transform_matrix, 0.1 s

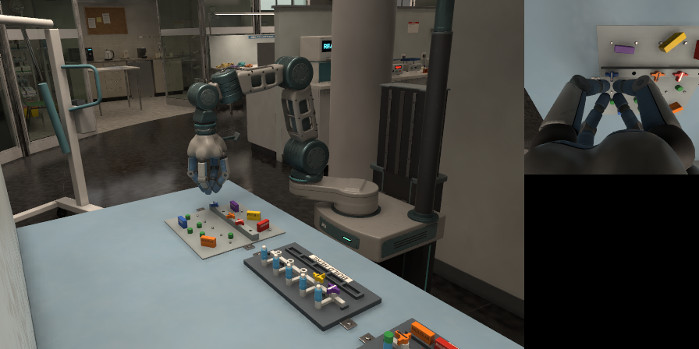R 496 -140 85, 0 0 -100, 68 73 0, 14, tips 0 -17 158, 16 0 158, 0 16 157, -16 0 157. Base. Camera 928 916 502, -47 -82 -32, -86 51 -3
matrix: -0.733 0.680 -0.001 0.496 0.680 0.733 0.003 -0.140 0.003 0.002 -1.000 0.085; gripper: 0.014; thumb: 0.000 -0.017 0.158; index: 0.016 0.000 0.158; middle: 0.000 0.016 0.157; ring: -0.016 0.000 0.157
base: 0.000 0.000 0.000

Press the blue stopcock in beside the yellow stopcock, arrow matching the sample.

matrix: -0.735 0.678 0.000 0.493 0.678 0.735 0.001 -0.140 0.000 0.001 -1.000 0.080; index: 0.017 0.000 0.158; middle: 0.000 0.016 0.158; ring: -0.016 0.000 0.158
